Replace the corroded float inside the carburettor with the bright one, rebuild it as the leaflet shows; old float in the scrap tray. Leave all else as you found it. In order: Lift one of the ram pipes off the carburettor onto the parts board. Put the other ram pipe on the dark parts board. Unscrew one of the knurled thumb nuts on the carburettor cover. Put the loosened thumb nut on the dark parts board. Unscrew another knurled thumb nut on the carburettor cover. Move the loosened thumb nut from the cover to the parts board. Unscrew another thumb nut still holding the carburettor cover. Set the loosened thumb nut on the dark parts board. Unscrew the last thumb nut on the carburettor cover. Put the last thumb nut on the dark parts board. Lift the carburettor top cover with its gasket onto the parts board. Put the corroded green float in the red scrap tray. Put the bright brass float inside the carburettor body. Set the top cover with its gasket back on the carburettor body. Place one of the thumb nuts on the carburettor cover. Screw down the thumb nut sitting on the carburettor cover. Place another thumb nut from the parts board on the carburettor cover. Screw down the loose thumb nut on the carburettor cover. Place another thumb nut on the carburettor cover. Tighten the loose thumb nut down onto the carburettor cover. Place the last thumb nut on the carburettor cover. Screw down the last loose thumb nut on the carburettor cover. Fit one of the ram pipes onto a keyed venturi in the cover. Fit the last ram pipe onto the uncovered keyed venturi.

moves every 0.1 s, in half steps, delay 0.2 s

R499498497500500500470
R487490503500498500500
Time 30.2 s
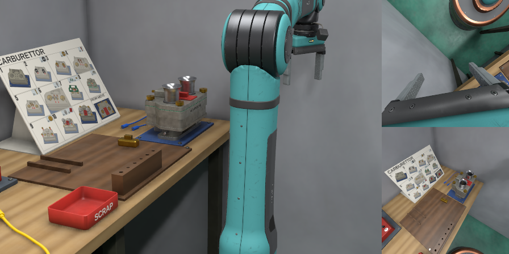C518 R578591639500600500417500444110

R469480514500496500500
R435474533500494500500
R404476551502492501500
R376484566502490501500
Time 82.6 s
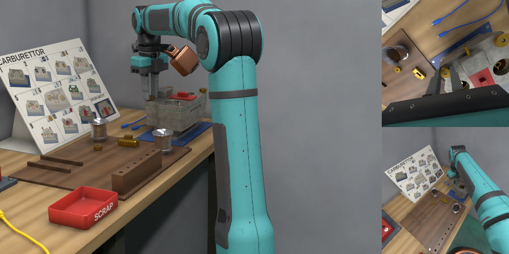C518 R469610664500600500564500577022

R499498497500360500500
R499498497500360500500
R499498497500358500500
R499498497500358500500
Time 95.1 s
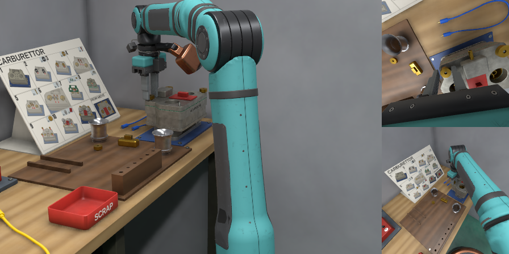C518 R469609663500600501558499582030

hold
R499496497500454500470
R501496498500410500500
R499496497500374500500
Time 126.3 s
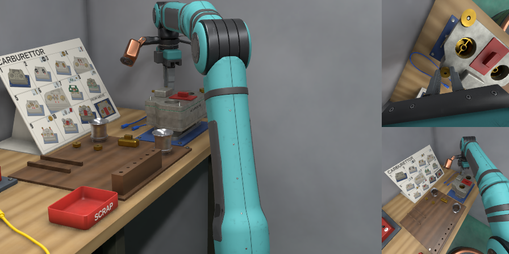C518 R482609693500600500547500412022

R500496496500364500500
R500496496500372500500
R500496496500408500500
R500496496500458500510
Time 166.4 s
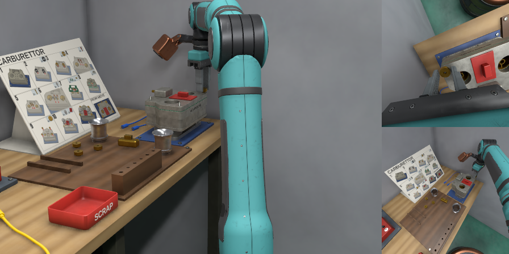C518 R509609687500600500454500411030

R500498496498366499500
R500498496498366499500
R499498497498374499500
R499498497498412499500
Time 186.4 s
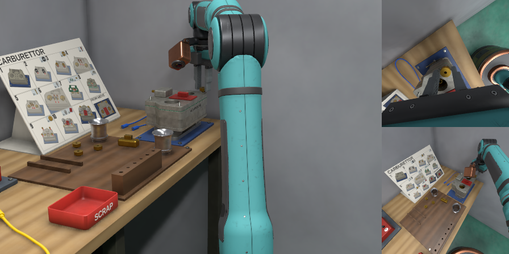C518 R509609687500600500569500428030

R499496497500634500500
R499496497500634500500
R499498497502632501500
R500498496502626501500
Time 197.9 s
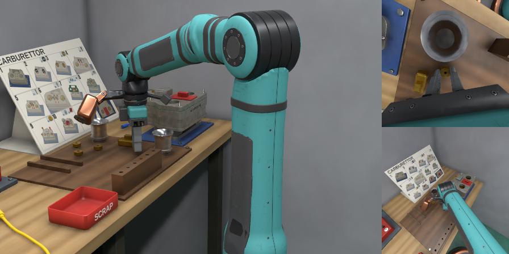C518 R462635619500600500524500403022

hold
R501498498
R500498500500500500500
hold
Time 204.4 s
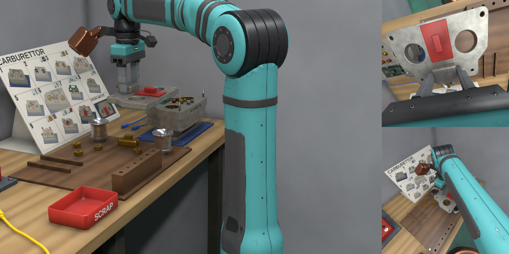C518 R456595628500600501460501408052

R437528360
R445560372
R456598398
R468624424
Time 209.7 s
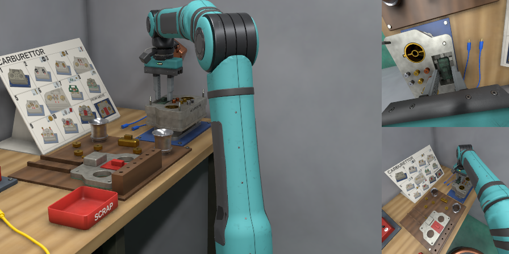C518 R479614677500600500408500540031

hold
R497496496
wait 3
R500496496500500500497
R500496496500500500496
hold
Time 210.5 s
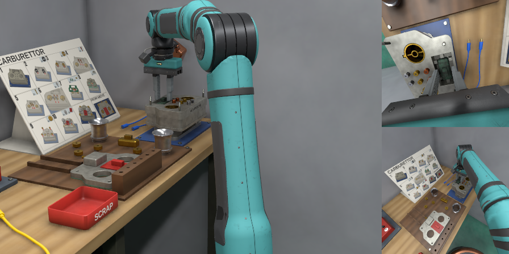C518 R478614677500600500408500540031

R501498498500500500497
hold
R501498498500500500497
hold
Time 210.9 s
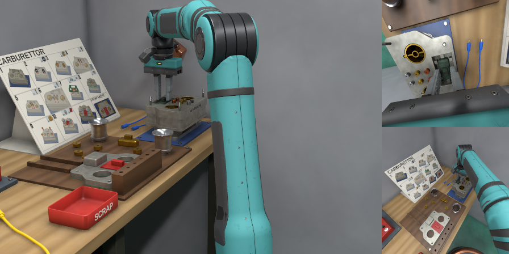C518 R478614677500600500408500540024

R499496497500500500497
hold
R499498497500500500497
hold
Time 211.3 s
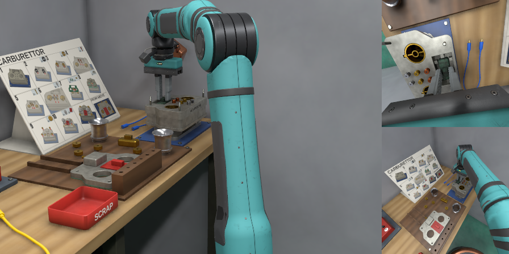C518 R478614677500600500408500540018

R499498497502500501497
hold
R499496497500500500497
hold
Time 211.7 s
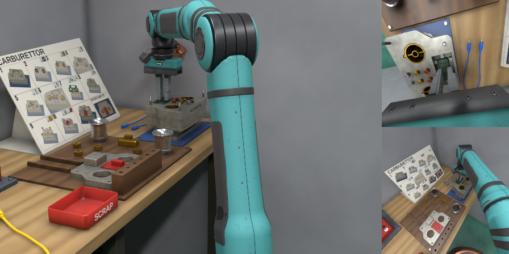C518 R478614677500600500408500540012

hold
hold
hold
R501476498
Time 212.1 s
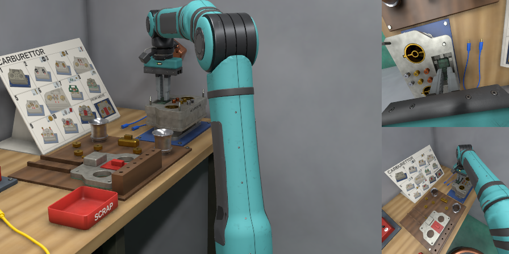C518 R478614677500600500408500540011

R499454497
R500430496
R498418486
R490406457
R481402421
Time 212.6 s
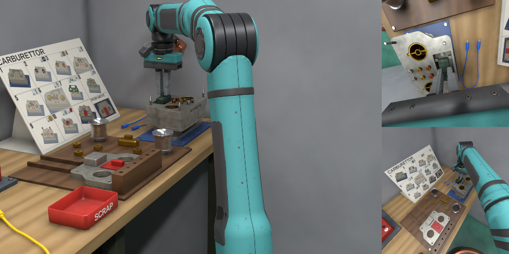C518 R478608677500600500408500540011

R471420383
R466446356
R462476341
R460490337
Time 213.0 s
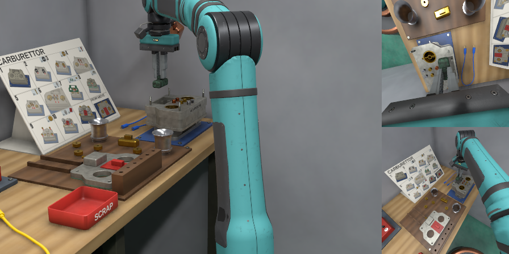C518 R476593666500600500408500540011

R460496336
R460498337
R462498337
R460498336
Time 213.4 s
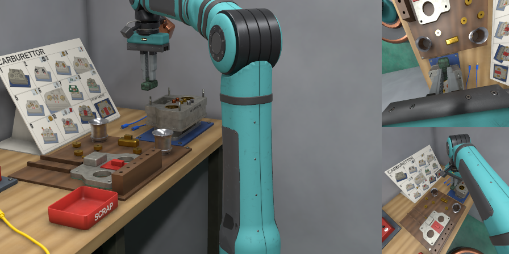C518 R469590640500600500408500540011

R462498337
R460498336
R461498338
R460498337
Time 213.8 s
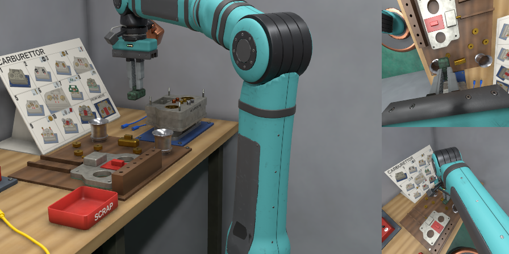C518 R463590612501600500408500540011

R461498338
R462500337
R462498337
R460498336
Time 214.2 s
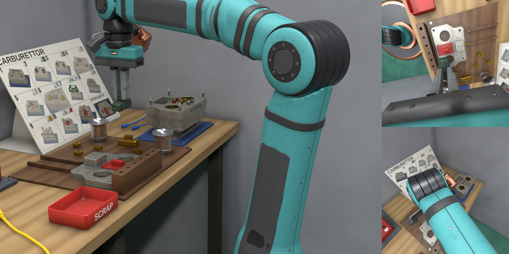C518 R456590585501600501408500540011

R461500338
R461506343
R465528349
R467556359
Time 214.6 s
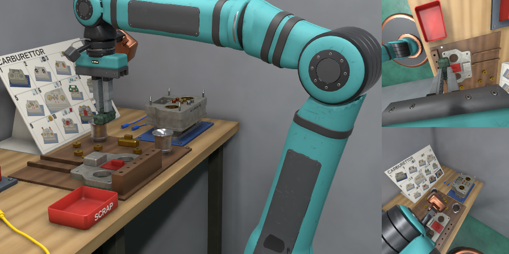C518 R450591558501600501408500540011

R472592384
R479620416
R487622449
R493604474
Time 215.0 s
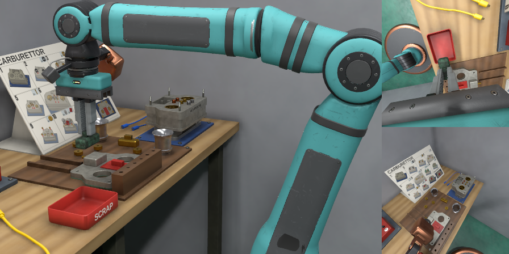C518 R444598534501600501408500540011

R497566487
R500532496
hold
hold
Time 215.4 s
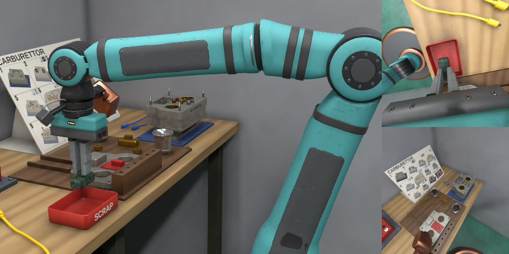C518 R443617527501600500408501540011

hold
hold
hold
R503500499
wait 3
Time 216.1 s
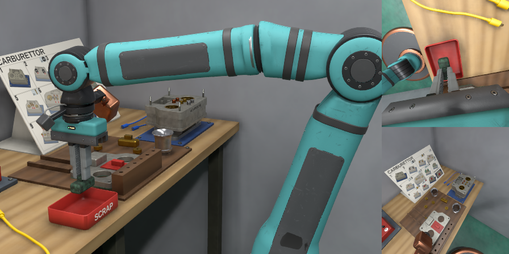C518 R443618527500600500408500540011

R499516497
R499534497
R499548497
R501550498
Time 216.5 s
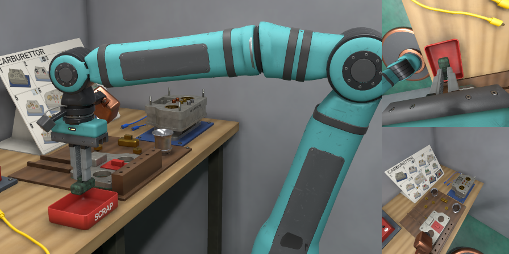C518 R443620527500600500408500540011

R501548498
R501544498
R501532498
R501520498
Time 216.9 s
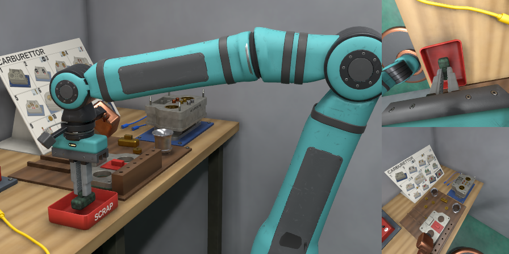C518 R442628527500600500408500540011

hold
R501502498502502501519
hold
hold
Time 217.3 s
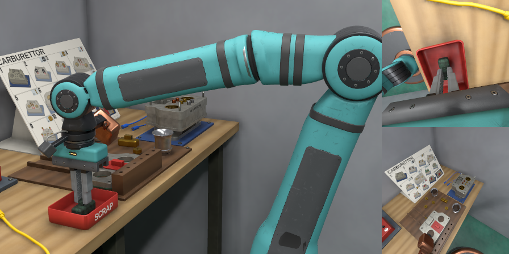C518 R442632527500600500408500540011

R503498499500500500500
hold
hold
hold
R502476501500504500500
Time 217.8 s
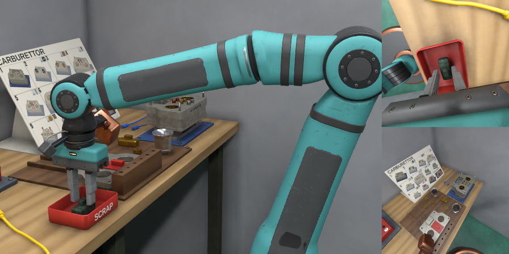C518 R442632527500600500409500540030

R502454510500510500500
R506440547500524500500
R510444588500538500500
R516460626500550500500
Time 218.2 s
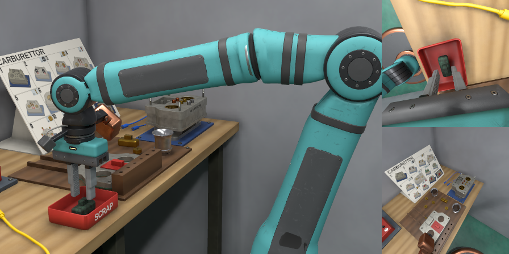C518 R443628528500600500410500543030

R518476645500558500500
R520490655503560499500
R519496656503560499500
R520498659503560499500
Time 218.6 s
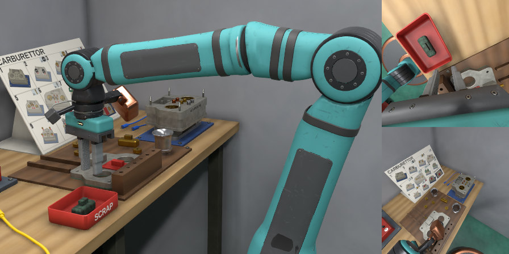C518 R445621549500600499426500567030

R520498659503560499500
R520500659503560499500
R521500657503560499500
R521500657503560499500
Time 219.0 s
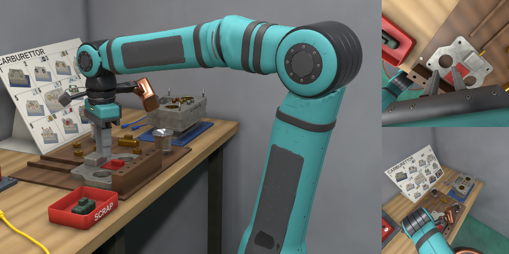C518 R448621575500600499454500589030

R521498657501560498500
R518498658501558498500
R519500656501558498500
R520502655503558499500
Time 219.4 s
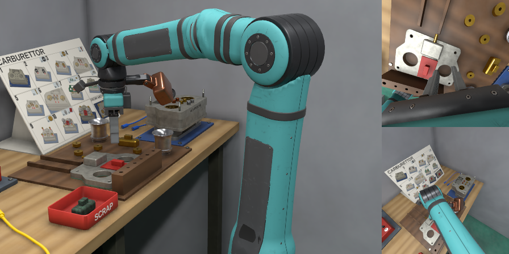C518 R451621602500600499487501599030

R519504647503556499500
R516512622502548501500
R511518590502536501500
R507516550
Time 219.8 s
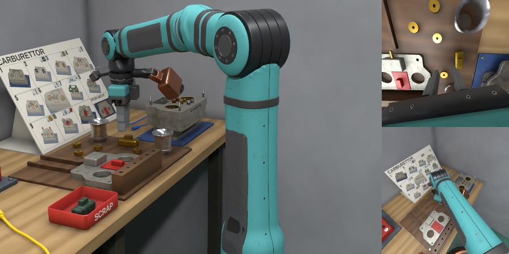C518 R453622627500600499520501598030

hold
hold
hold
R502510492
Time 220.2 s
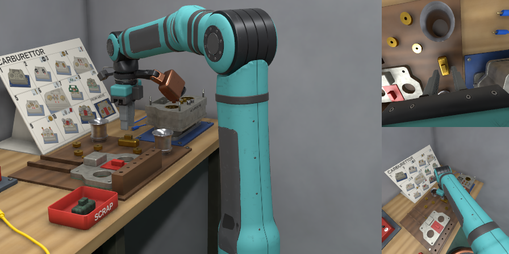C518 R454624637500600500532500595030

R504522487
R504534487
R503536490
R502526496
hold
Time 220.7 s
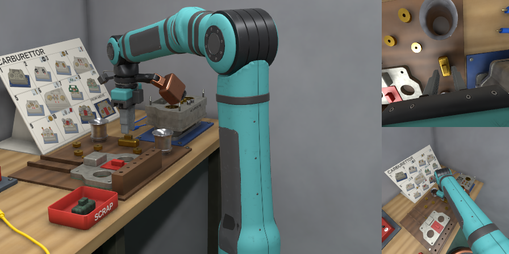C518 R455627635500600500531500595030

hold
R501498498
R501498498500502500497
hold
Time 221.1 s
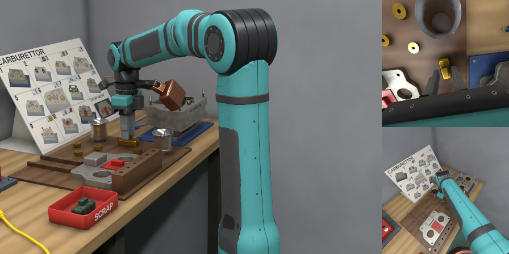C518 R455631635500600500531500595030

R501498498500500500497
hold
R501498498500500500497
hold
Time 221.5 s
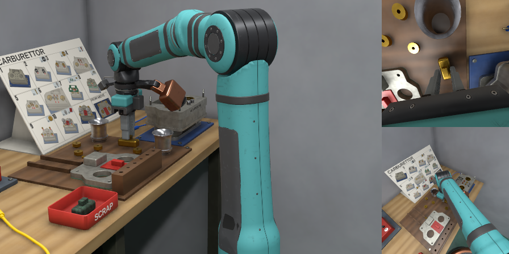C518 R455631635500600500532500595024

R501498498500500500497
hold
R501498498500500500497
hold
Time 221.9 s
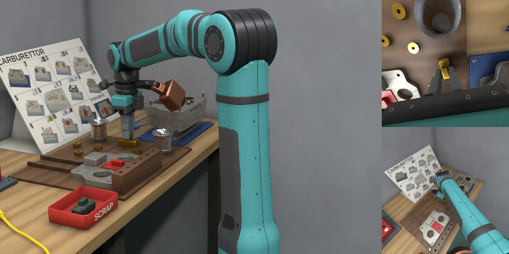C518 R455631635500600500532500595018

R501498498500500500497
hold
R501498498500500500497
hold
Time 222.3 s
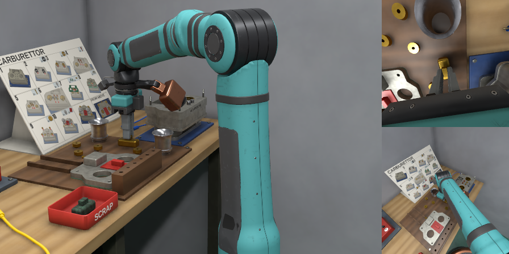C518 R455631635500600500532500595012

hold
R501498498500500500496
R501498498500500500508
hold
hold
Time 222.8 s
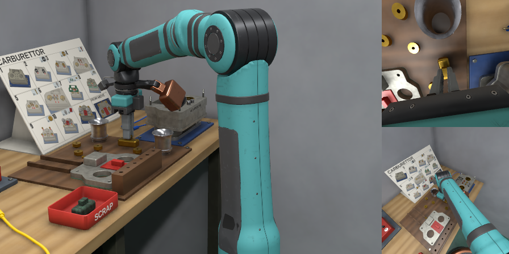C518 R455631635500600500532500595011

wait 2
R501472498500492500500
R502444501500480500500
R503404504500458500500
R508380511500440500500
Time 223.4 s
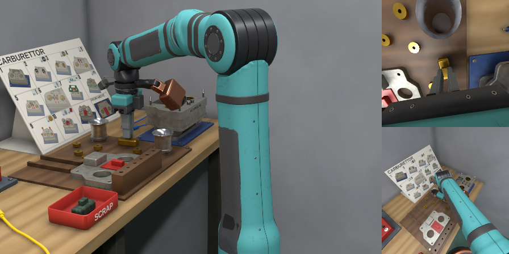C518 R455630635500600500530500595011

R514364525502428501500
R524362541502422501500
R537376565500420500500
R552398588500418500500
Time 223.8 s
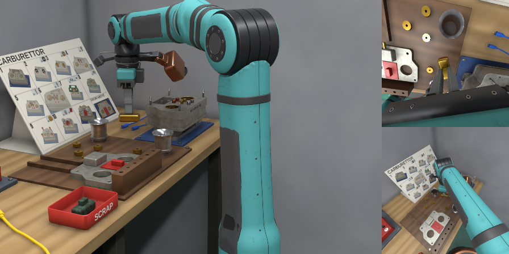C518 R456610638500600500496500600011

R564436610500418500500
R573468623502418501500
R577500629503418499500
R576522627503420499500
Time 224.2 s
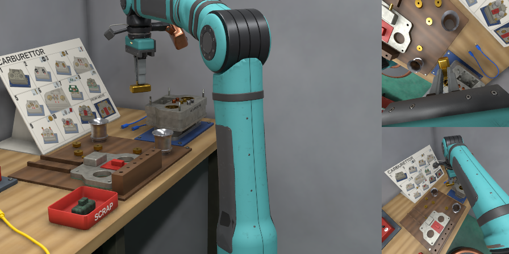C518 R465594652500600499450500587011

R561548606501426498500
R546568578500434500500
R527572545500454500500
R513564520502472501500
